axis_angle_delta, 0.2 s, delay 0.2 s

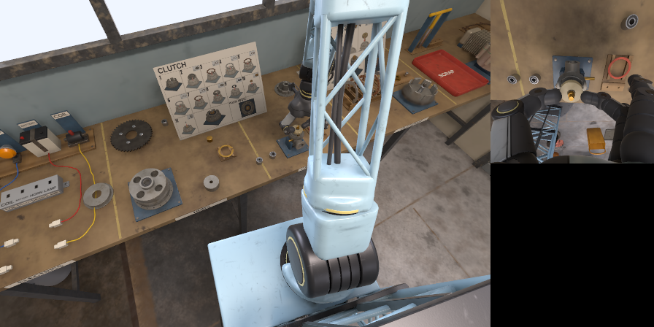R 539 -182 110, 1 0 -100, 13 -99 0, 31, tips 0 -30 158, 30 105 171, 0 24 159, -30 106 171. Camera 6 184 835, 51 -15 -85, -28 -96 0

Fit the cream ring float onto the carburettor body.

position: 0.0 0.0 -0.2; rotation: 0.88 0.31 -0.36 0.1; gripper: 11.3; thumb: 0.0 -4.5 2.1; index: 0.0 -1.2 0.6; middle: 0.0 5.0 2.1; ring: 0.0 -1.3 0.6
